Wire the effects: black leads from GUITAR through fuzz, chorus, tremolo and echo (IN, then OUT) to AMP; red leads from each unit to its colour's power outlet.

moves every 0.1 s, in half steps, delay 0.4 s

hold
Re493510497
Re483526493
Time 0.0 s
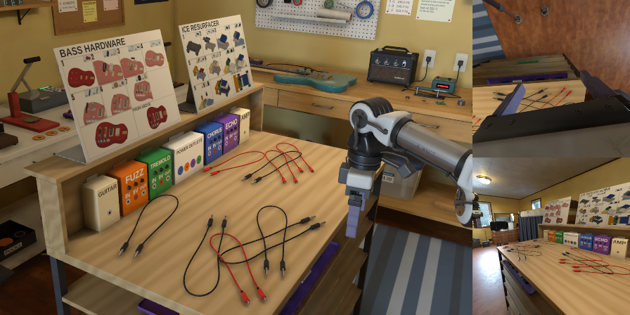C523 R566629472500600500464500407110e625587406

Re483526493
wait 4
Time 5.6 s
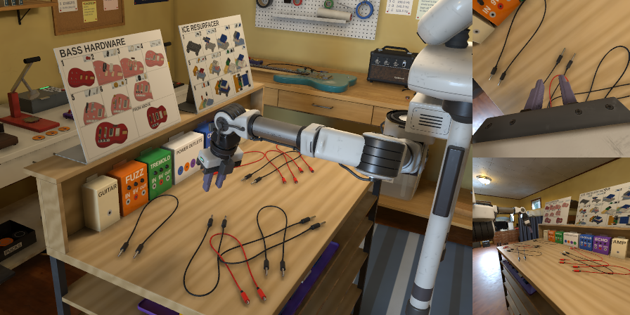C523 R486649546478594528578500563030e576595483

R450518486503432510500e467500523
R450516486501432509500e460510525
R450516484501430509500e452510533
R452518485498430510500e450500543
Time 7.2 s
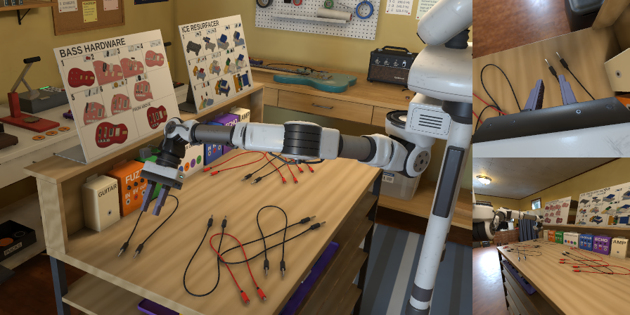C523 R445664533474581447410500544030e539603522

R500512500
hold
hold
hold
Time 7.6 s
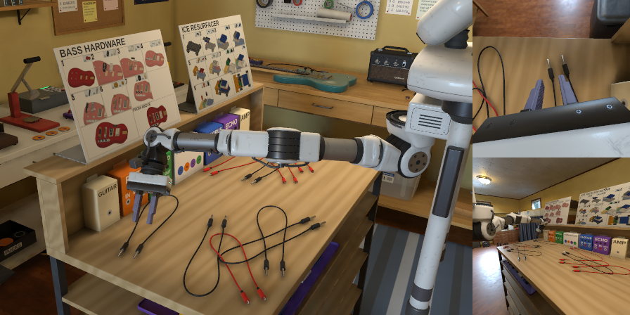C523 R441671532488579439402500519030e532612536

hold
hold
R498508484503498499500
R495518470503494499500
R495530464500494500500
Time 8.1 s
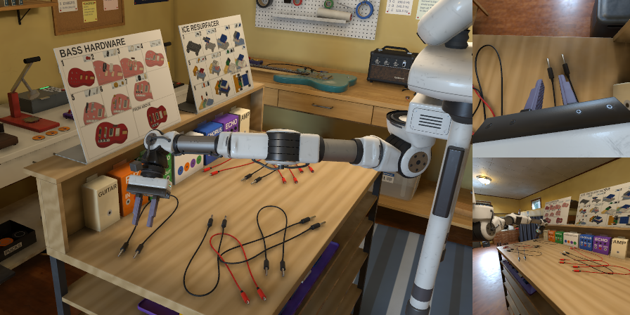C523 R441672532488578439402500520030e532613536

R495536470500496500500
R497538480
R499534493
R500520500
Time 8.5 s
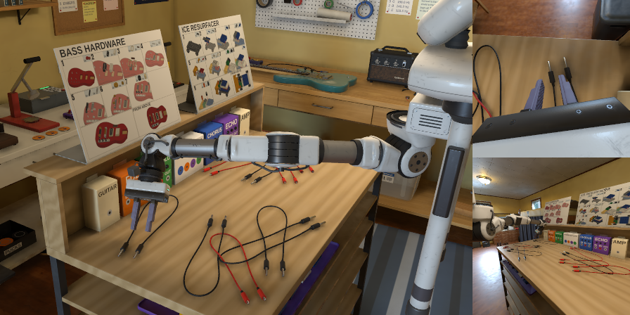C523 R441675528490579440401500517030e532615536

R500508500
hold
hold
hold
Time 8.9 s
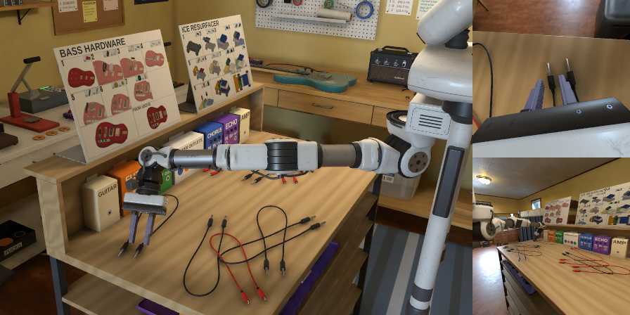C523 R440682525491579440401500516030e531619536

R500502500
R500506500497498501500
R500510500
R500510500
R501508498
R501508498
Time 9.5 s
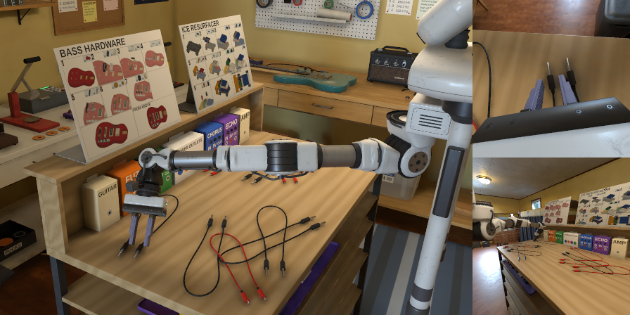C523 R440683525491579440401500516030e531620536

R500510500
R500510500
R500500500
hold
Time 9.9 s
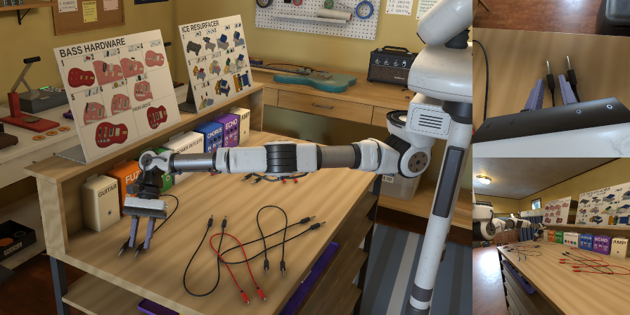C523 R440685525491578439401500515030e531621537

hold
hold
hold
hold
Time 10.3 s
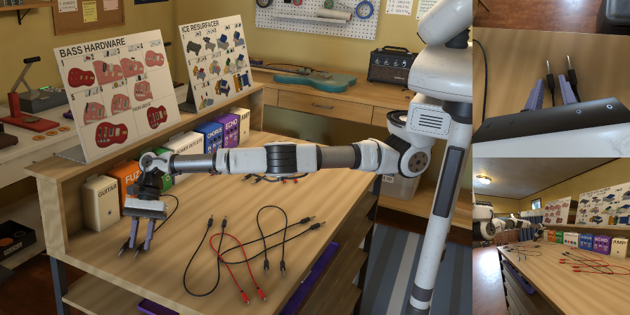C523 R440686525491578439401500515030e531622537

R500500500500500500470
hold
hold
hold
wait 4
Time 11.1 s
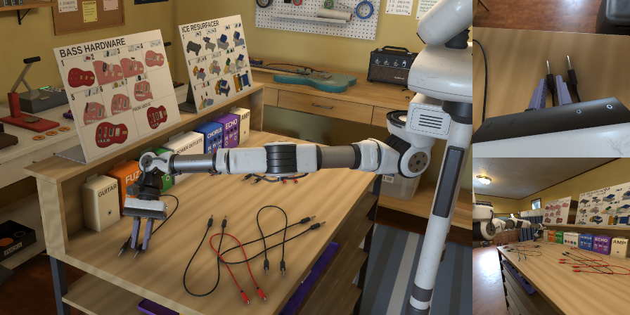C523 R440686525491578439401500515013e531622537

R500484500
R500464500500502500500
R497434501502512501500
R496418505500524500500
R494432509500542500500
R491464516500558500500
